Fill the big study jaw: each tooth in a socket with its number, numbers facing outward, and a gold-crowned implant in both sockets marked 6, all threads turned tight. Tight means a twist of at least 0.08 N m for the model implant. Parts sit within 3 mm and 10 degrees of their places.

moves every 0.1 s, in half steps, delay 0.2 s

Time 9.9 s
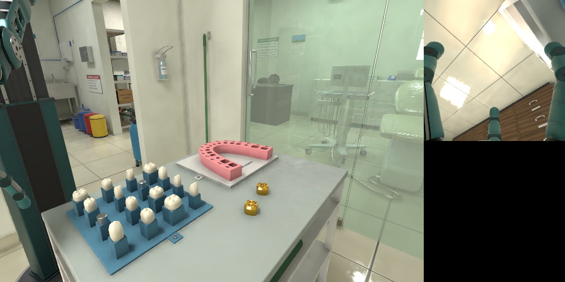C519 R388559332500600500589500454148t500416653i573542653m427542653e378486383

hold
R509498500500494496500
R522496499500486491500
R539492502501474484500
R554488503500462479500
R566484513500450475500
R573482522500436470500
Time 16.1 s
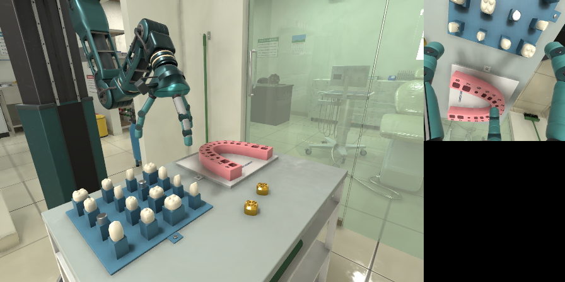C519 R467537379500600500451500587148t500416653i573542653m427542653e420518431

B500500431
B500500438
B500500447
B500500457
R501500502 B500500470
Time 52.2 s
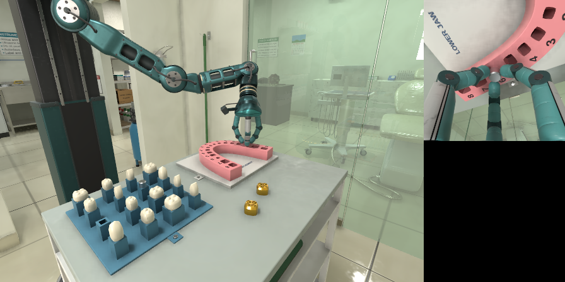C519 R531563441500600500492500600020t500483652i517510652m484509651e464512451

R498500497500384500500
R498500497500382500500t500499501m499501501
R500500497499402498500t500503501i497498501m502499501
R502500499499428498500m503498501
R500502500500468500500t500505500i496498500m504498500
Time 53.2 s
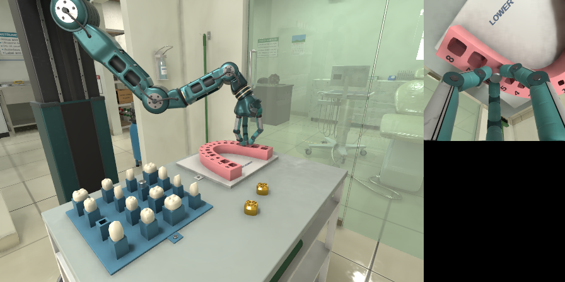C519 R530563441500600501429500571014t500487652i514508653m486508652e453523447

R500500503500618500500
R500500503500618500500t500514492i480488487m519489488
R501498504498600501500t500507497i491495496m509495496
R501498504498574501500t500499500i500500501m499500500
R502498503498534501500t500499500i501500500
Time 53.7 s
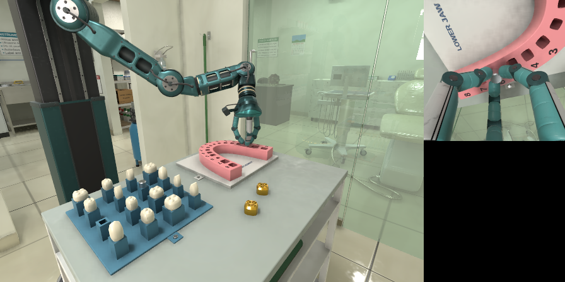C519 R530563440500600500515500599013t500488652i514508652m487508652e467508451

R502500503500492500500t500499500i501501500m498501500
R502500503500446500500t500499499i501501499m498501500
R501500502501406502500t500498499i502501499m497502500
R500500500500388500500m499501500
R499500498500384500500
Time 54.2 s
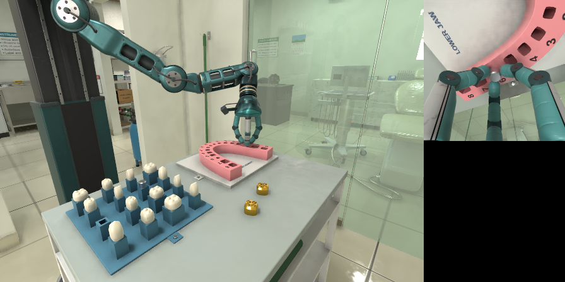C519 R531563441500600500492500600020t500483652i517510653m484509652e464512451

R498500497500382500500
R498500497500384500500i499500500
R499502498499402498500t500504501i496498500m504498500
R502500499499428498500
R500500500502468499500t500504500i496498500m504498500
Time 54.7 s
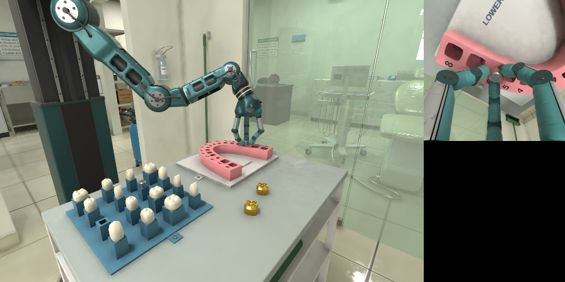C519 R531563441500600499410500543020t500484652i517510652m484509652e452525446

R499502498502510499500t500506500i499500500m499500500
R497502500501556502500t500502499i498499499m502499499
R497502500501594502500t500507496i489494494m511494494
R498502501500612500500t500514492i482490489m519489489
R498500501498618501500t500517490i478488486m523487486
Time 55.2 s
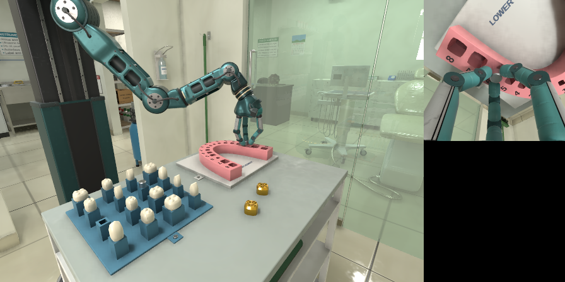C519 R531563441500600501422500563015t500487653i515509652m486508652e453523447

R500500503498620501500
R500500503498618501500t500515492i481489489m519489489
R500498503498600501500t500507497i491495496m509495496
R501498504498576501500t500499500i499500500m499500500
R501498504500544500500t500499500i501500500m499501500
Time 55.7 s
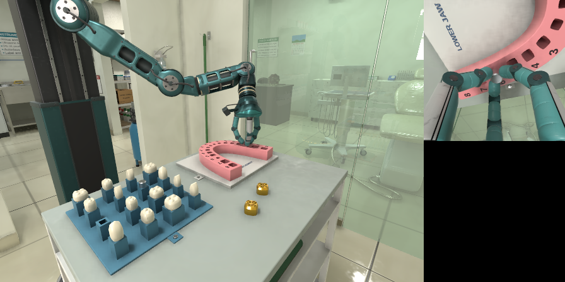C519 R530563440500600500516500599013t500488652i515509652m487508652e467507451

R502500503500518500500t500499500i501501500m498501500
R501500502t500499499i502501499
Rt500498499i502501499m497501500
Rm498501500
Ri500500501
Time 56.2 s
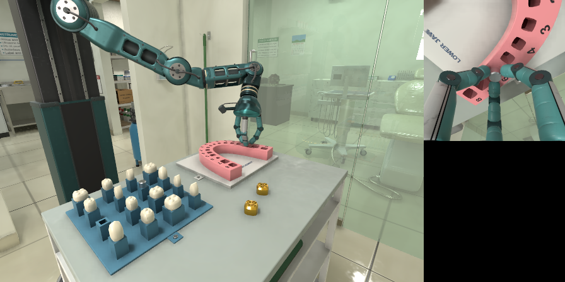C519 R530563441500600500535500594021t500483652i518510652m484509652e471502451

R499500498500490500500i498499500
R499500498500476500500
R500500500500446500500
R500500500500410500500t500498500i500500501
R500500500500388500500i500500501
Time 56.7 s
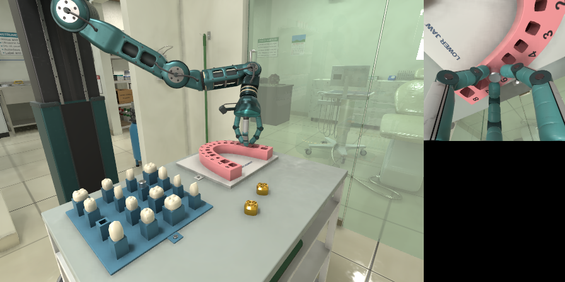C519 R531563441500600500514500599021t500483652i517510652m483510652e467507451

R499500498500382500500i499500500
R499500498500382500500i500500499
R499502498500384500500i499499499
R499500498499400498500t500504500i496498500m504498500
R500500497500424497500
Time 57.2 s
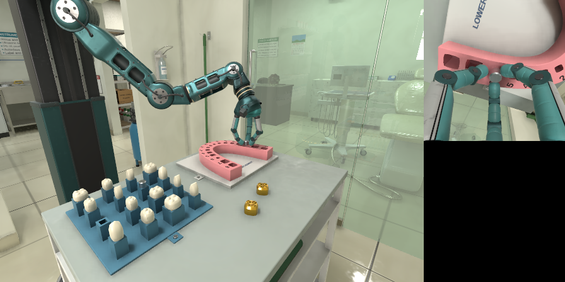C519 R530563441499600500419499559022t500481652i517510652m483510652e453523447

R501500502t500504500i496498500m504497500
R500500500500506500500t500504501i500500499m500500499
R500502500501550502500t500504500m500500499
R500502500501590502500t500500499i497498499m503498499
R498500501500612500500t500506496i488493495m512493495
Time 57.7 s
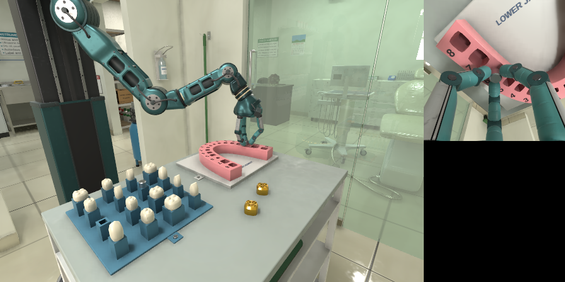C519 R531563441500600500410500544017t500486653i516509653m485509653e452525446

R498500501498618501500t500512493i480489489m519489489
R500500500498618501500t500517491i477487485m522488486
R501498502498618501500t500515492i478488487m520489488
R501498502498604501500t500507497i489494495m510494495
R501498502498578501500t500499500i500500501m499500500
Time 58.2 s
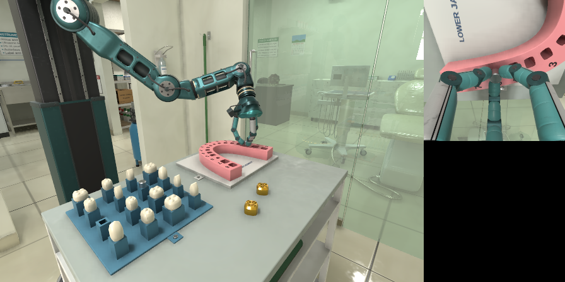C519 R530563441500600501497499600013t500487652i514508652m488507652e464511451

Rt500498500i501500500m499501500
R501498502500494500500t500498500i501501500m498501500
R501500502500450500500t500498500i501501499m498501500
R500500500500410500500i502501499m497501500
R498500501500388500500t500499499
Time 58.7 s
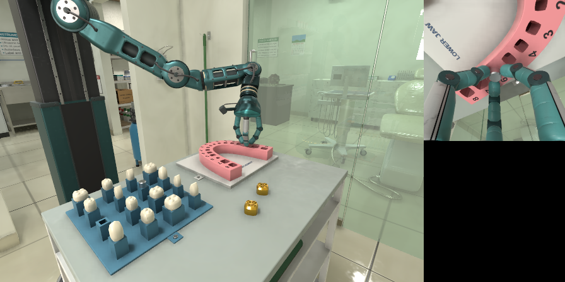C519 R531563441500600500514500599019t500483652i517510653m485508652e467507451

R497500500500382500500
R498500497500384500500t500499500i499500500
R499500496500382500500t500498501
R500500497500398500500t500503501i496498500m504498500
R500500500499426498500i496497500
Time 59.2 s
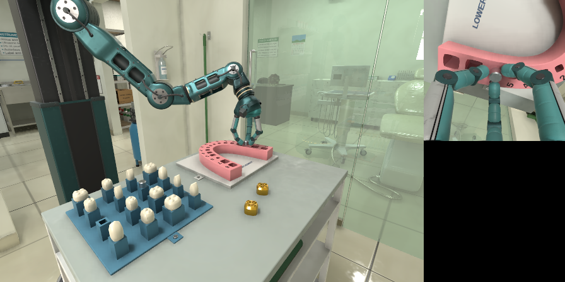C519 R530563441499600500419499559022t500481652i517510653m483510652e453523447

R500502500t500505500i495497500m504498500
R499502498502506499500t500505500i500500499m499500500
R499502498503550500500t500505500i500500499
R500502500501590502500t500503498i494496497m506497497
R498502501500612503500t500509494i485491493m515491492
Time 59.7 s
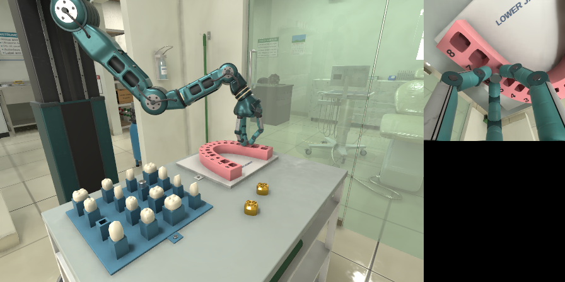C519 R531563441500600500410500545017t500486653i516509653m484509653e452525445

R498500504498618501500t500515491i478487487m522488487
R500500503497620500500t500516491i477487486m522487486
R500498503499618498500i479488487m520488487
R501498502500602500500t500507497i489494495m510494495
R502498503498576501500t500499500i500500501m499500500
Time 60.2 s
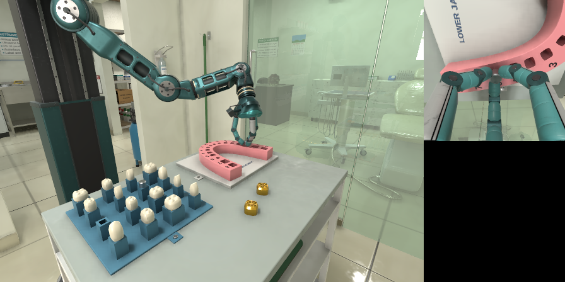C519 R530563440501600500506500600013t500487652i514508652m487508652e464512450

R502498503498538501500t500499500i501500500
R501498502500496500500t500499500i501501500m498501500
R501500502500450500500t500499499i501501499m498501500
R501500502500410500500t500498499i502501499m497502500
R500500500500390500500i502501499m499501500
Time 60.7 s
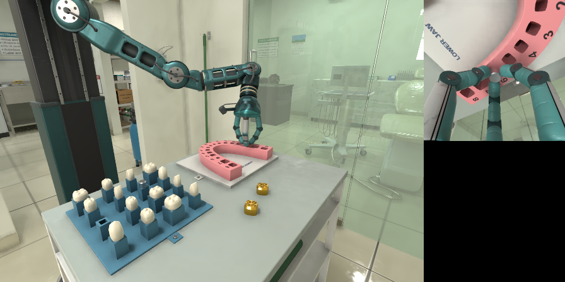C519 R531563441500600500514500599018t500483653i516509653m485509652e467508451

R499500498500384500500
R498500497500382500500t500499500i499500500
R499500498500382500500i501500500
R499500498499400498500t500503500i497498500m504498500
R500500497499424498500i496498500
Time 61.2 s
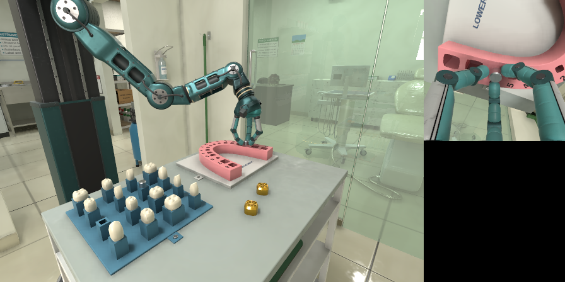C519 R531563441500600500419499559022t500482652i518510652m484509652e453523447

Rt500504500m504498500
R500502500500506500500t500504501i501500500m499500500
R499502498501552502500
R499502498501592502500t500500499i497499499m503498499
R500502500500612500500t500507495i489494495m512493494
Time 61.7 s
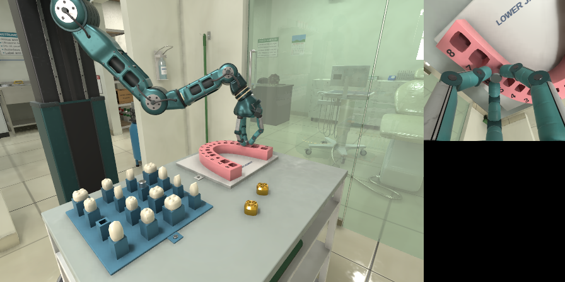C519 R531563441500600500410500545017t500486653i516509652m485509653e452525446

R498500501500616500500t500513492i481489490m520489489
R500498503500618500500t500516491i479488487m522488486
R501498502498618501500t500515492i480489488m520489488
R501496502498600501500t500507497i490494495m509495495
R501496502498576501500t500499500i501500500m499500500
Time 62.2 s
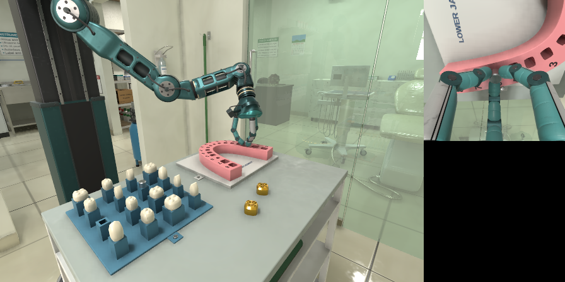C519 R530564440500600501498499600013t500487651i514508652m488507652e464511450

R501496502500546500500t500499500m499501500
R501498502500518500500t500498500i501501500m498501500
Ri501501500m498501500
Rt500499500i501501500m498501500
Rt500499499
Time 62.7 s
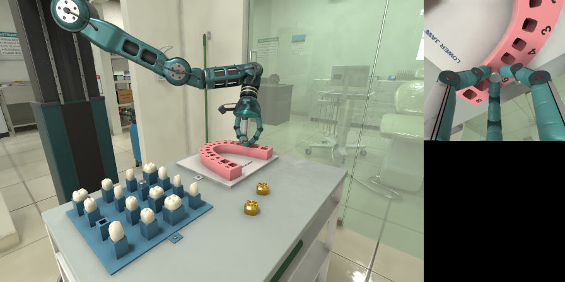C519 R530563441500600499535501594018t500484652i516509652m485509652e471502451

R500500500500490500500
R500500500500476500500i499499500
R500500500500446500500
R500500500501410502500t500499501m499500500
R499500498500388500500i500500499
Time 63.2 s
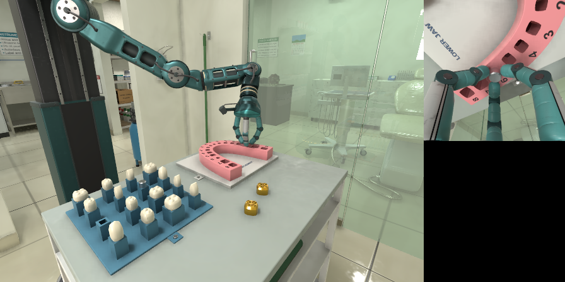C519 R531563441500600500505500600020t500483651i517510653m484509652e467507451

R499500498500382500500
R499500498500382500500
R499500498500384500500i501500500
R500500500500398497500t500504500i497498501m504498500
R502500499500424497500
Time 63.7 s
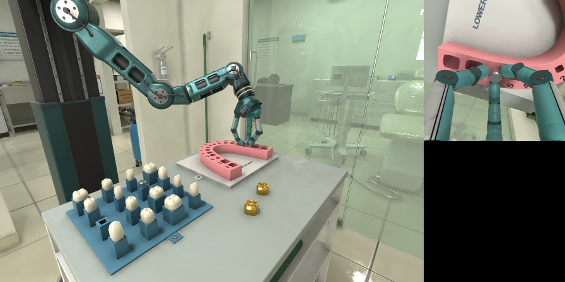C519 R530563441499600500419499559021t500482652i517510652m483510652e453523447

R500500500t500504500i496498500m504498500
R500500500500506500500t500504501i501500500m500500499
R498502501501550502500t500504500m500500499
R498502501501590502500t500503498i493496497m507496497
R497502500500614500500t500509494i484491492m515491493
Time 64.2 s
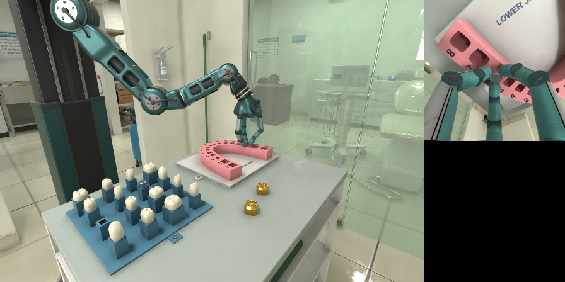C519 R531563441500600500410500544017t500487653i517510653m485509652e452525446

R497502500498620501500t500515491i477487486m521488488
R498500501498618501500t500516491i477487486m521488487
R498500501498618501500m519489488
R498500501498604501500t500507496i489494494m509495495
R500498503498578501500t500499500i500500501m499500500
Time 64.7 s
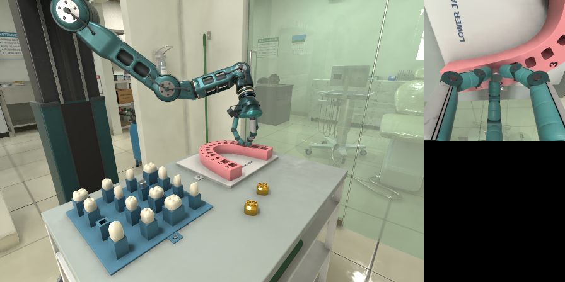C519 R530563440500600500496500600012t500487652i515509653m488507652e464511451

R500498503t500499500i501500500m499501500
R500500503500496500500t500499500i501501500m499501500
R500500503500450500500t500499500i502501499m498501500
R501500502501410502500t500498500i502501500m497501500
R500500500501388502500t500498499i502501500m498501500
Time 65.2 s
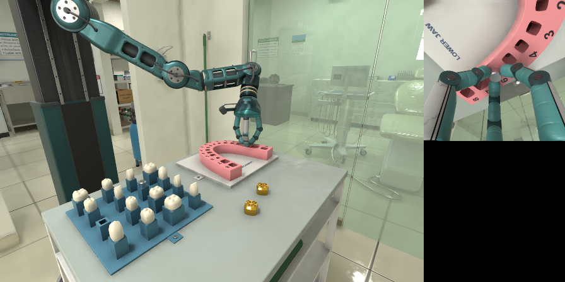C519 R531563441500600500514500599018t500484653i517510653m486508652e467508451

R499500498500382500500t500499499i500500499
R498500497499382498500t500499500i499500500
R498500497499384498500
R499500498500400500500t500504500i496498500m503498500
R502500499500424500500i495497500
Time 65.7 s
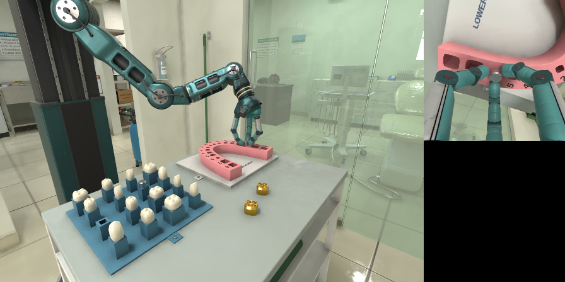C519 R530563441500600500419500559022t500482652i518510653m484509652e453524447

Rt500504500m503498500
R499502498502506499500t500504500i500500499m499500500
R499502498502552499500t500504500i500500499
R499502498500590500500t500503499i493496497m506497498
R498502501500612500500t500509495i485491493m515492493
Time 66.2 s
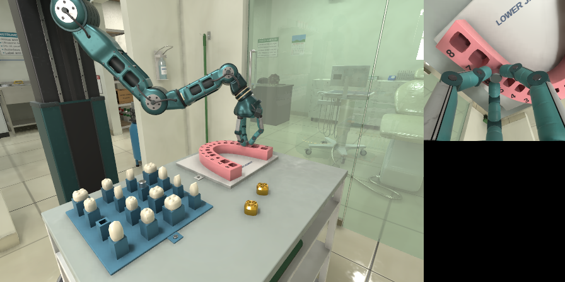C519 R531563441500600500415500553016t500487653i516509653m484509653e452525445

R498500501498618501500t500514491i478488487m522488487
R500500503498618501500t500516490i477487486m522488486
R501500504500618500500t500515491i479488487m520488487
R501498502500602500500t500507497i490494495m510494495
R502498503498576501500t500500501i500500501m499500500
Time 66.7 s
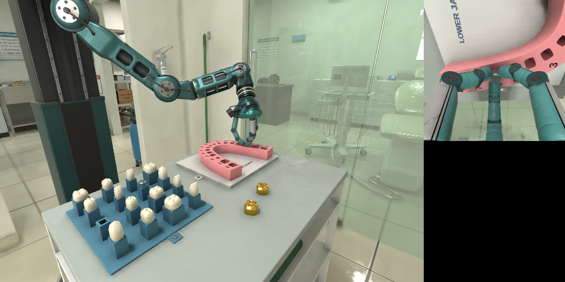C519 R530564440501600500507500600013t500487652i514508652m487508652e464512451

R502498503t500499500i501501500m499501500
R502498503500494500500t500499500i501501500m498501500
R501500502501450502500t500499499i502501499m498501500
R501502502501410502500t500498499i502501499m497502500
R500500500500388500500m498501500
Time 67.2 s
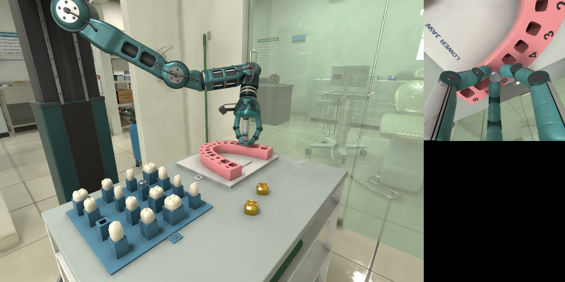C519 R530563441500600500514500599019t500484653i516509653m485509652e467507451

R500500500500382500500i501501500
R499500498500382500500t500499500i500500501
R498500497500384500500
R499500496500400500500t500504500i496498500m504498500
R500500497500424497500i495497499
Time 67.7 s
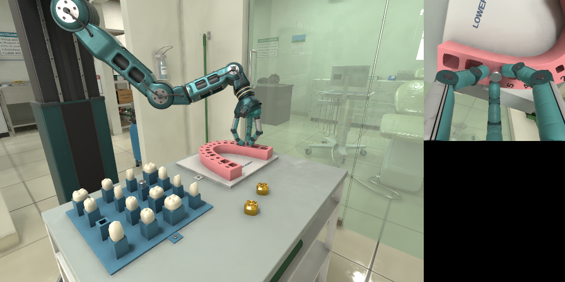C519 R530563441499600500419500559022t500482652i518510653m483510652e453523447

Ri495497499m504498500
R500502500500506500500t500504501i499500500m499500500
R500502500501550502500
R500502500501590502500t500502498i494497497m506496497
R498502501500612500500t500509494i485492492m515491492
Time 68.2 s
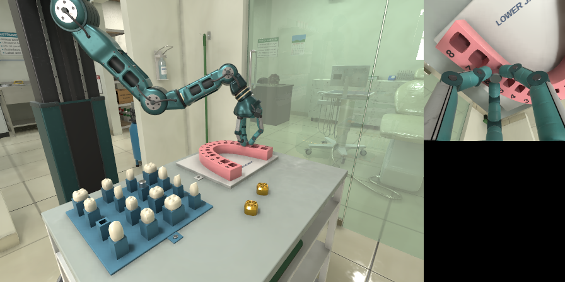C519 R531563441500600500410500544016t500487653i515509653m484509653e452525446

R498502504500620500500t500514491i478487487m521488488
R500500503498620501500t500516491i477487486m521488487
R500500503498618501500t500514492i479488487m519489488
R501498504498604501500t500507497i490494495m510494495
R502498503498580501500t500499500i501500500m500500501
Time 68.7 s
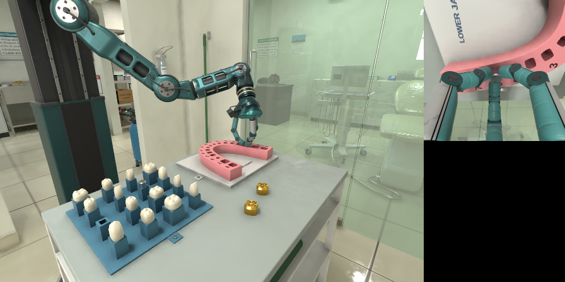C519 R530564440500600501496499600012t500488651i514508652m487508652e464512450

R501498502500548500500m499501500
R500500503500520500500t500499500i501500500m498501500
R498500501t500499500i501501500m497502500
Rt500499499
Rt500499499i502501500
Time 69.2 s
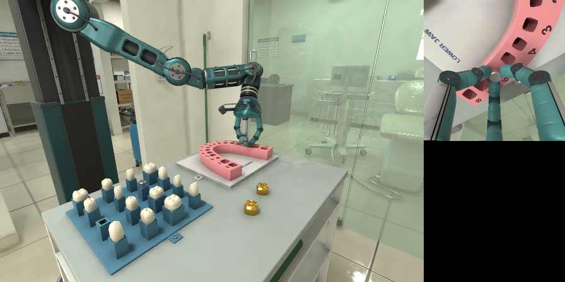C519 R530564441500600500534500594018t500484653i516509653m485509652e471502451

R499500498500492500500i501501500
R499500498500476500500
R500500500500446500500i499500500
R501500502500410500500t500499500
R500500500500388500500
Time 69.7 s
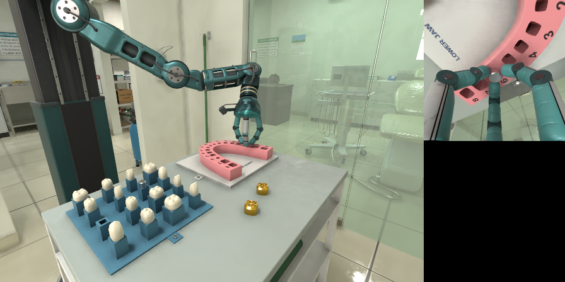C519 R531564441500600500505500600021t500483652i517510653m484509652e467507451

R499500498500384500500t500499501
R499500498500382500500t500499501
R499500498499382498500
R499500498499398498500t500505500i495497500m504498500
R500500497502426499500
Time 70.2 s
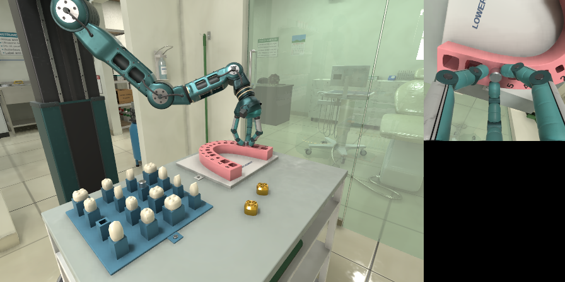C519 R531563441500600500419500559022t500481653i517510653m484509652e453523447

Rt500505500i495497500m504498500
R501500502500506500500t500501500i498499499m501499500
R498502501500550500500t500506497i490494495m509495495
R498502501500590500500t500511494i483490490m516491491
R500502503500612500500t500516491i478487485m521488486
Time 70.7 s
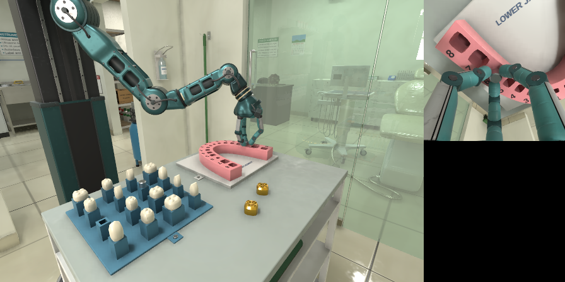C519 R530563441500600500410500544015t500486653i514508653m486508653e452525446

R501500502500620500500t500516491m521488486
R501500504500620500500i478487486
R502500503498620501500t500514492i480488487m520488487
R501500504498604501500t500506497i489494495m510494495
R504498505497580500500t500499500i499500500m501500500
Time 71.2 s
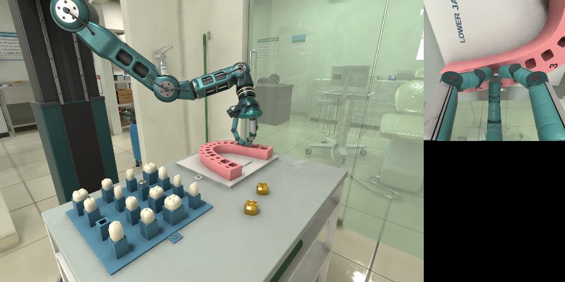C519 R530564440500600501495499600012t500488651i513508652m486508652e464512450

R502500503498550501500t500499500i501500500m499501500
R501500502500522500500t500499500m498501500
Rt500500499i501500499m497502500
Rt500499499i501501499m497502500
Rm499501500
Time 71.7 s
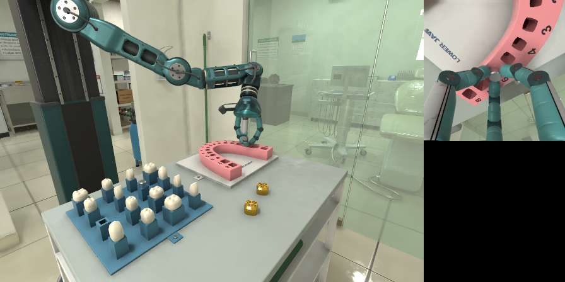C519 R530564441500600500534500594019t500484652i516509653m484509652e471502451

R500500500500492500500
R499500498500476500500
R500500500500444500500
R500500500500410500500t500499500
R500500500500390500500
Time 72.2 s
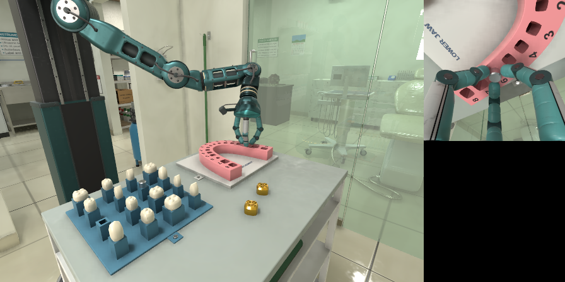C519 R531564441500600500513500599021t500483651i517510652m483510652e467508451

R499500498500384500500
R499500498500382500500
R499500498500382500500t500498501
R500500500499400498500t500503501i496498500m503498500
R502500499499424498500
